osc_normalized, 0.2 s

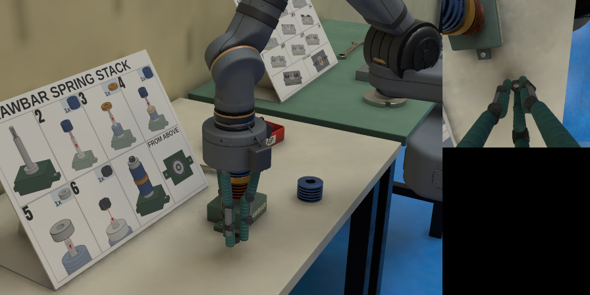R 384 316 41, 0 0 -100, -79 -61 0, 18. Camera -71 1151 631, 45 -79 -41, -87 -50 0

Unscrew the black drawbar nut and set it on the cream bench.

[-0.004, 0.000, -0.098, 0.003, 0.000, -0.026, 1.00]
